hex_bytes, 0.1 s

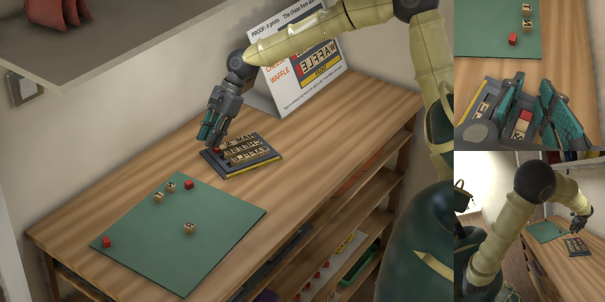R -45 1061 1483, -39 86 -32, -63 0 77, 26. Base. Camera 1150, 0 60 80, 100 0 0

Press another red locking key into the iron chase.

8D17938648DD80067FC42800800800
